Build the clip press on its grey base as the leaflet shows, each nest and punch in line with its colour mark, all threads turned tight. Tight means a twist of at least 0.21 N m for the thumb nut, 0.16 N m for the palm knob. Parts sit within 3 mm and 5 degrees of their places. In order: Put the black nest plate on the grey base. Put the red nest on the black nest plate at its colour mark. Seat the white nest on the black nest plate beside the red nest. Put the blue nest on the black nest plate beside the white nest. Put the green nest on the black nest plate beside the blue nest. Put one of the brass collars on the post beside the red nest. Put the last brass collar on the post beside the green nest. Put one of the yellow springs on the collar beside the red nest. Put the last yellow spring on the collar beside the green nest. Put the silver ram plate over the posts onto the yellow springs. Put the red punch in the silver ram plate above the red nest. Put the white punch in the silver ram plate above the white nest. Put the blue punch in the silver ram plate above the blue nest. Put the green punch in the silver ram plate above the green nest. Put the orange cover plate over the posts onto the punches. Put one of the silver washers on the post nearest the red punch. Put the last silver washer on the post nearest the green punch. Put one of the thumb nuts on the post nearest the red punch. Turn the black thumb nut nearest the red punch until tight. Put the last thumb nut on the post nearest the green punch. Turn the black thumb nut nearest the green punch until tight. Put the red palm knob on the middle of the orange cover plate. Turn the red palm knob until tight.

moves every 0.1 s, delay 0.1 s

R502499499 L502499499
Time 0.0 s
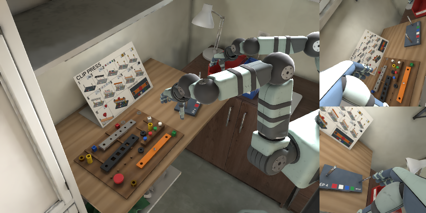C543 R569703524500600500455500589080t513490603i518589604m503590605r489590602e644641476 L514677431501600500546499411080t513510603i518411604m503411605r489410602e584623414

hold
Li501500500r500509501
Lm501500500r500536496
Li502500500m502500500r502554473
Lr502544457
Lr502521462
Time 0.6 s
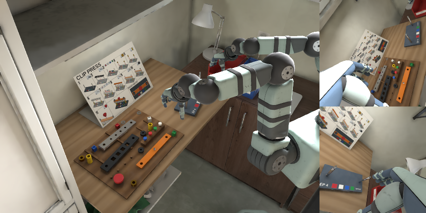C543 R569703524500600500455500589080t513490603i518589604m503590605r489590602e644641476 L514677431501600500546499411080t513510603i519411604m504411605r489446597e584622414

hold
Lr500501494
Lr500500496
R507499500 L499503501500499500500r500499496
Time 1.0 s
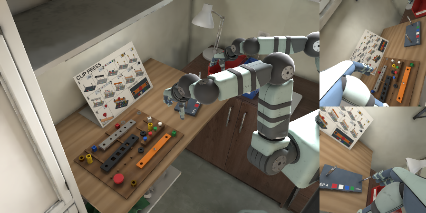C543 R569703524500600500455500589080t513490603i518589604m503590605r489590602e644641476 L514677431501600500546499411080t513511603i520411604m505411605r491467559e584622414

R514499501 L494509503500498500500i500502501
R528498503 L487519506500497500500i500503501
R543498505 L478530509500495501500t500491503i500507502m500505501r500500499
R553497506 L473538512500493501500t500498501i500502501m500502500r501500500
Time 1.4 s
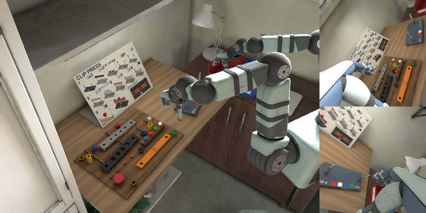C543 R577702525500600500454500589080t513490603i518589604m503590605r489590602e654637479 L509683433501600500549499413080t513510603i520413605m505411605r491466555e579624418

R557497507 L470541513500492501500t500497501i500502500m500504500
R559496507 L468543513500492500500t500496500i500503500m500504500r500500501
R559496506 L468543513501492500500m500504500
R559496505 L468543513501491501500t500496500i500503500m500504500e468524520
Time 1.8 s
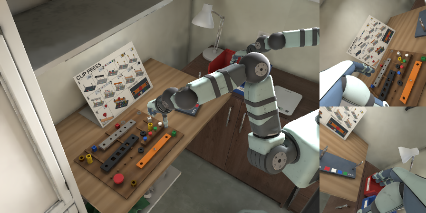C543 R601701527499600500454499589080t513490603i518589604m503590605r489590602e677632481 L496701439501600499558499419074t513504605i520418606m505416606r492466556e566631425

R559496505 L468543513500491501500t500497500i500503500m500504500
R558497506e553505500 L468542513500492501500t500496500m500504500
R559497507e554511501 L468543513501492501500i500502500m500504500
R558496507e555520504 L468543513501492501500t500496500i500502500m500504500
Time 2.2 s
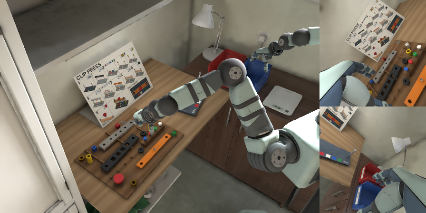C543 R622700529499600500454499589080t513490603i518589604m503590605r489590602e694632481 L484717444501600499567499426067t513500605i520421606m505420606r492466556e556640430

R558496506e556530508 L467543514500492501500m500504500
R558496506e554538509 L467543514500492501500t500497500i500502500m500504500
R559496507e549538503 L468542514501492501500
R557497506e542534495 L469542513501492501500t500497500i500502500m500503500
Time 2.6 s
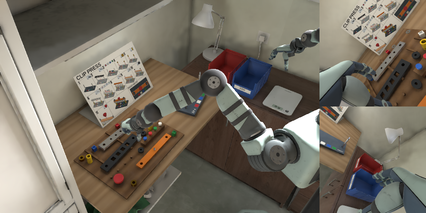C543 R649699532499600500454500589080t513490603i518589604m503590605r489590602e724648482 L468738450501600499576499435059t513496605i520424606m505425606r492466556e541657435

R554497505 L470542512501492501500i500502500
R545497503 L476541510501493501500
R532497502 L484536507i500502500
R518498501 L491527503500498501500t500497500i500499500m500502500
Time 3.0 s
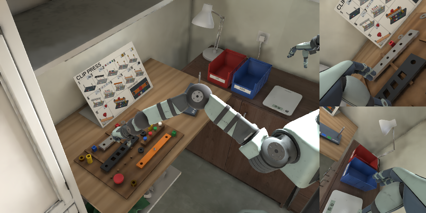C543 R668698534499600500454500589080t513490603i518589604m503590605r489590602e735658479 L457753455500600500582500442054t513494605i520426606m505428606r492466556e534669435

L496519501t500489499i500503500m500506499r500500498
L500510500t499500500i500499500m500500499r500500499
Lt500501500m500499500
Lt500506500i500501499m500497500r500500501
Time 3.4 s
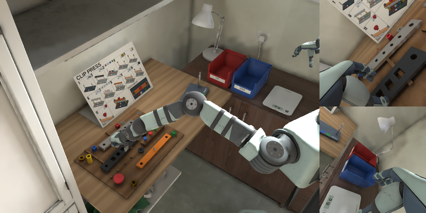C543 R672698535500600500454500589080t513490603i518589604m503590605r489590602e737661479 L455762456499600500583500444046t513488604i520427606m505431605r492466555e531676435

R501500499
Lm500499500
hold
hold
R501499498 L501499499
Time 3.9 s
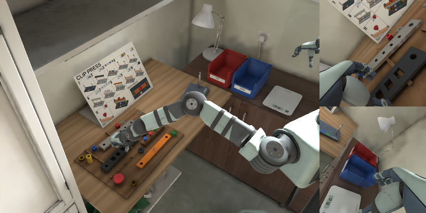C543 R672698535500600500454500589080t513490603i518589604m503590605r489590602e737661479 L455762456499600500583501444052t513493604i519428605m505428605r492466556e532676435

hold
hold
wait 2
R500499499 L500501499500500499500
L499504499
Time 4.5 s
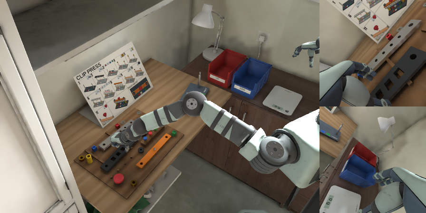C543 R672698535500600500454500589080t513490603i518589604m503590605r489590602e737661479 L455762456499600500583501444052t513493604i519428605m505428605r492466556e531676435

L499506498
L499506498
L499504499
L499504499500500499500
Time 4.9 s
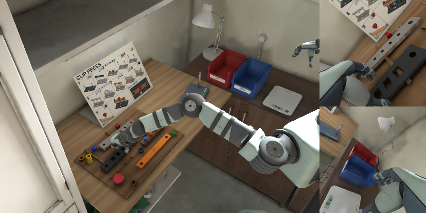C543 R672698535500600500454500589080t513490603i518589604m503590605r489590602e737661479 L454765455500600500583500444052t513493604i519428605m505428605r492466556e531678434

L499505498
L500506498
L500505499
L501505499
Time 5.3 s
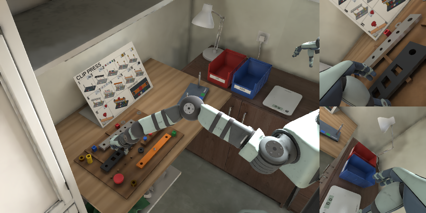C543 R672698535500600500454500589080t513490603i518589604m503590605r489590602e737661479 L454767455501600500583499444052t513493604i519428605m505428605r492466556e529680434

L501505499
L501505499
L500504499
hold
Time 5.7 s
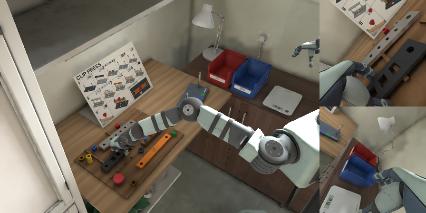C543 R672698535500600500454500589080t513490603i518589604m503590605r489590602e737661479 L454769455501600500583499444052t513493604i519428605m505428605r492466556e529682434

hold
Li500501500
Lt500496500i500504500m500504500
Lt500495500i500506500m500505500
L501499500t500495500i500506500m500505500
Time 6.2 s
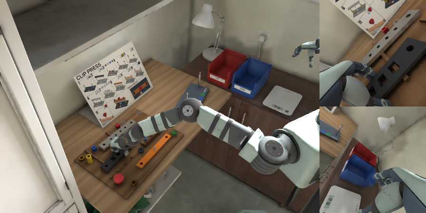C543 R672698535500600500454500589080t513490603i518589604m503590605r489590602e737661479 L454770455501600500583499444051t513493604i519429605m505429605r492466556e529682433

Lt500495500i500505500m500505500
Lt500496500i500504500m500505500
Lt500501500i500499500m500505500
Lt500494499i500502500m500502499
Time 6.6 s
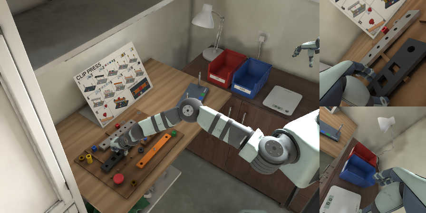C543 R672698535500600500454500589080t513490603i518589604m503590605r489590602e737661479 L454770455501600500583499444042t513490605i520434605m505435605r492466556e529682433

Lt501483497i500507499m500506498r500500498
Lt502472494i499513498m500510497
Lt502473494i499513498m500512497r500500497
Lt502473493i499515497m500514496
Lr500500498
Lm499514496r500500498
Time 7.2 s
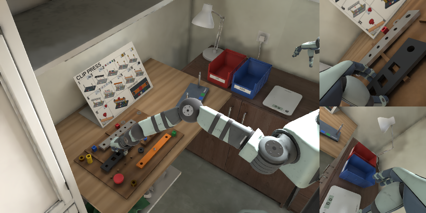C543 R672698535500600500454500589080t513490603i518589604m503590605r489590602e737661479 L454770455501600500583499444038t513486604i520435605m506435605r492466552e529682433

Lr500500498
hold
Lr500500498e498497496
L500499499e495492489
Le492489483
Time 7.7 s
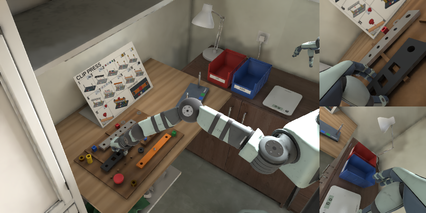C543 R672698535500600500454500589080t513490603i518589604m503590605r489590602e737661479 L454770455501600500583499444038t513486605i520436605m505435605r492466549e528681431

Lr500499498e491489480
L501499498e491491480
Le491493479
Le491495478
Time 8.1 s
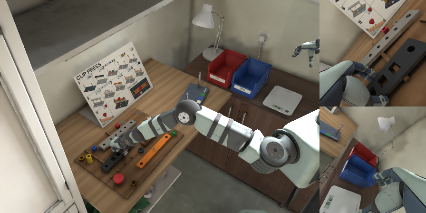C543 R672698535500600500454500589080t513490603i518589604m503590605r489590602e737661479 L454770455501600500583499444038t513486605i520436605m505435605r492465548e525677425

Lr500499499e491497477
L500498499e491500478
Le492502479
L500496499e495501484
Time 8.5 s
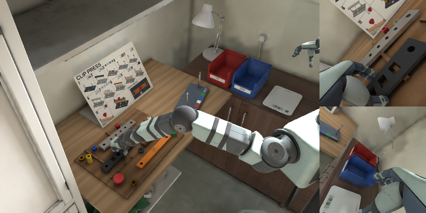C543 R672698535500600500454500589080t513490603i518589604m503590605r489590602e737661479 L454770455502600500582499443038t513486605i520436605m505435605r492464547e521675416

L501494499
L501487500
L502481499
L505473501500499500500
